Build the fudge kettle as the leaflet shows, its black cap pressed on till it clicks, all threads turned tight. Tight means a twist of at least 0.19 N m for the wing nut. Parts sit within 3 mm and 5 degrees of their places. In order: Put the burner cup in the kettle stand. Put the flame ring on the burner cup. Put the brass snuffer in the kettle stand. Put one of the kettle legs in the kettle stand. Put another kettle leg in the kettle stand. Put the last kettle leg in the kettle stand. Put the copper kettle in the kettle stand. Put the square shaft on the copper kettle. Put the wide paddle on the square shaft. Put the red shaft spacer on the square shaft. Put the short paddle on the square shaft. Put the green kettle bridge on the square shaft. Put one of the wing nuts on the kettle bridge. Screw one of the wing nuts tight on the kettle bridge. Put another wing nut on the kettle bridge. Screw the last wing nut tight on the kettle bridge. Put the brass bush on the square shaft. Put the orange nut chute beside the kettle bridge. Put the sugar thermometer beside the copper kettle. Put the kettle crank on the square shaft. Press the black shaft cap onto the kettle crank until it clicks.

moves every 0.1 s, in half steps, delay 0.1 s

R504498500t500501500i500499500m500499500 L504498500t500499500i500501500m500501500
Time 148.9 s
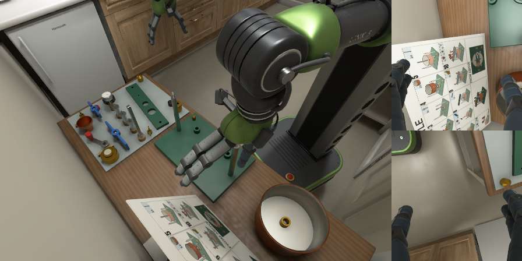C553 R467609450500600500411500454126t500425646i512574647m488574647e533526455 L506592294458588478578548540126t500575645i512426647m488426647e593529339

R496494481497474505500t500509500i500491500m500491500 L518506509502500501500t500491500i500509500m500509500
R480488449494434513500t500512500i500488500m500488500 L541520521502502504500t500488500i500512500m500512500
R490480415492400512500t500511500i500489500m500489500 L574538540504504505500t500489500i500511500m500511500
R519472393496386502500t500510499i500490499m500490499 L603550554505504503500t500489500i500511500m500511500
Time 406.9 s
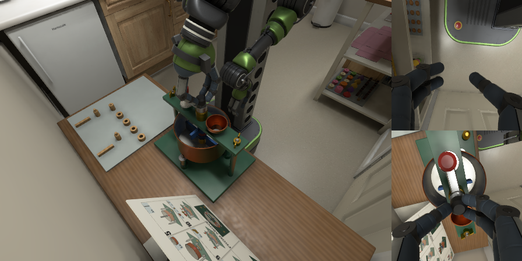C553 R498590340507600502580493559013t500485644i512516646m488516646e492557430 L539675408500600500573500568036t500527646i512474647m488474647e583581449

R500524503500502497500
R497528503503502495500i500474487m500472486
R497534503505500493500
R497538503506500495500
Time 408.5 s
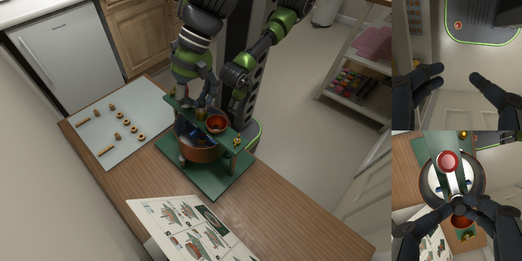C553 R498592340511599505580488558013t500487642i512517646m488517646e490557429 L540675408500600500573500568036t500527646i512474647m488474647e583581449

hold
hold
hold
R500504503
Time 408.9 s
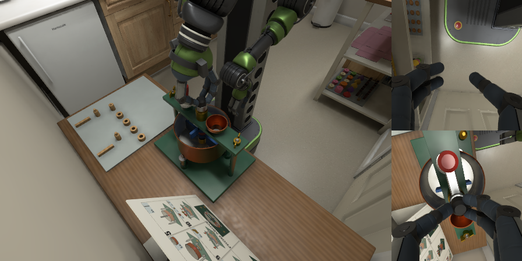C553 R498591340511599505580488558013t500487642i512517646m488517646e490557429 L540675408500600500573500568036t500527646i512474647m488474647e583581449

R500512503
R500512503
hold
hold
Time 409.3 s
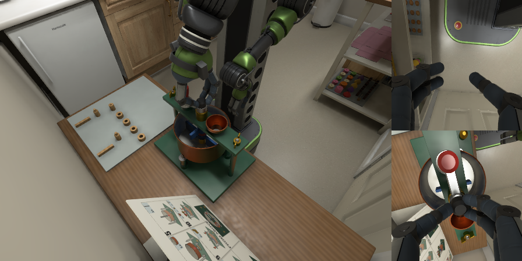C553 R498592340511599505580488558013t500487642i512517646m488517646e490557430 L540675408500600500573500568036t500527646i512474647m488474647e583581449

Rt500526485i500476489m500475488
Rt500509496i500491497m500491497
Rt500499500i500501500m500501500
Rt500498500i500502500m500502500
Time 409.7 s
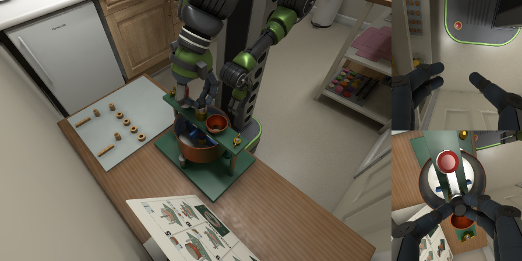C553 R498592340511599505580488558014t500486642i512517646m488517646e490557429 L540675408500600500573500568036t500527646i512474647m488474647e583581449

Rt500497500i500503500m500503500
Rt500497500i500503500m500503500
Rt500488502i500509500m500510500
Rt500488502
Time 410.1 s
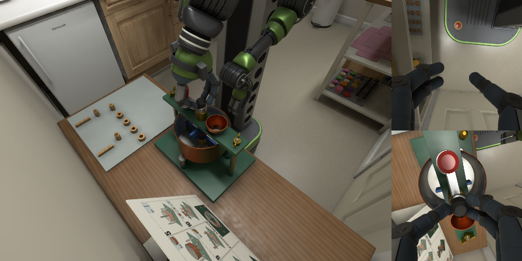C553 R498593340511599505581488558022t500482643i512521646m488521647e490557430 L540675408500600500573500568036t500527646i512474647m488474647e583581449

Rt500491502i500506500m500506500
Ri500502500
R500494503
R498470507t500499501
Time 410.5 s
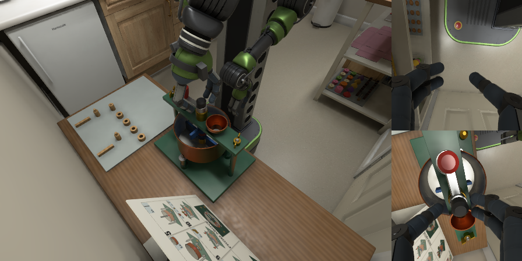C553 R498593340511599505580488558039t500472645i512528646m488528647e490557430 L540675408500600500573500568036t500527646i512474647m488474647e583581449

R492446515
R474438544500498500500
R455448576500496500500
R440464601500494500500
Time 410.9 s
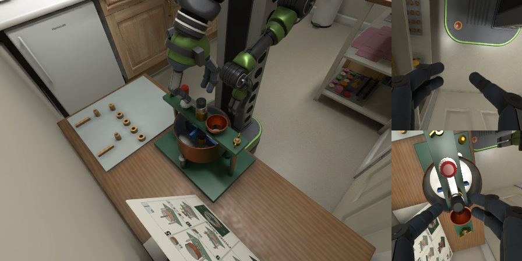C553 R496585343511599505580489559040t500471646i512528646m488528647e490557430 L540675408500600500573500568036t500527646i512474647m488474647e583581449

R433476612
R432488616
R432496616501498502500
R433502615
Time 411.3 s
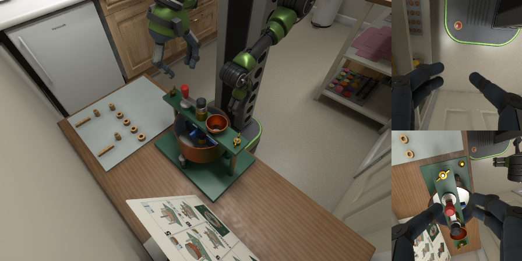C553 R484581362511599504579489560040t500471646i512528646m488528647e485569441 L539675408500600500573500568036t500527646i512474647m488474647e583581449

R433508615
R433516615
R433526615
R433532612502502499500
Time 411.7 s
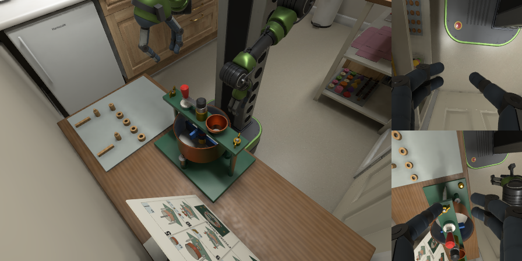C553 R473583381510599504579489561040t500471646i512528646m488528647e479579454 L540675408500600500573500568036t500527646i512474647m488474647e583581449

R436536609502504499500
R444534597
R454528581501504502500
R470518550501504502500
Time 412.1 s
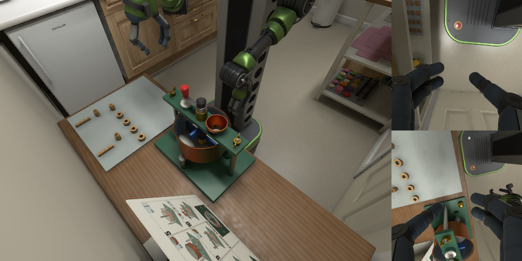C553 R463589398511599504580489560040t500471646i512528646m488528647e475586471 L539675408500600500573500568036t500527646i512474647m488474647e583581449

R487508525
hold
hold
hold
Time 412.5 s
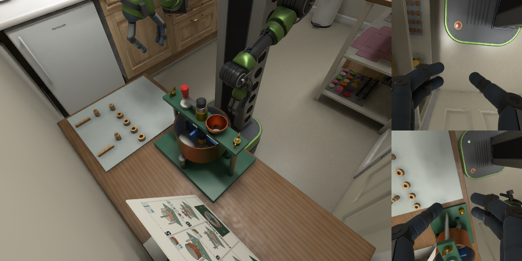C553 R460591403511599504581489558040t500471646i512528646m488528647e475588477 L539675408500600500573500568036t500527646i512474647m488474647e583581449

hold
hold
hold
hold
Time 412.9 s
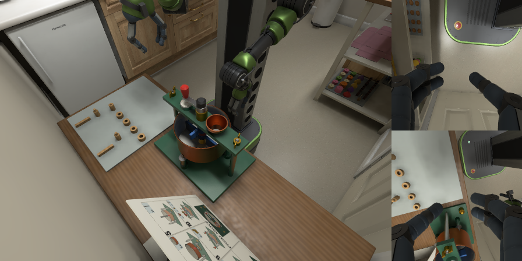C553 R460591403511599505581489558040t500471646i512528646m488528647e475588477 L539675408500600500573500568036t500527646i512474647m488474647e583581449

hold
hold
hold
hold
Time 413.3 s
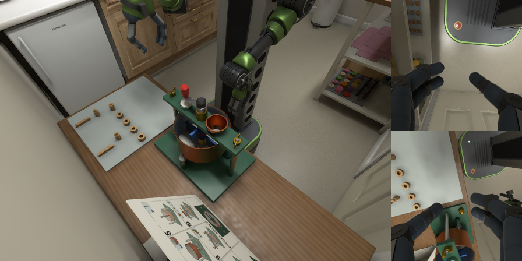C553 R460591403511599505581489558040t500471646i512528646m488528647e475588477 L539675408500600500573500568036t500527646i512474647m488474647e583581449

hold
hold
hold
hold
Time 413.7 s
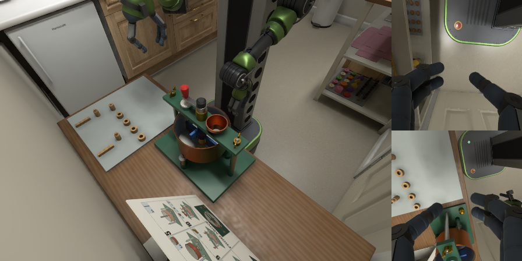C553 R460591403511599505581489558040t500471646i512528646m488528647e475588477 L539675408500600500573500568036t500527646i512474647m488474647e583581449

done
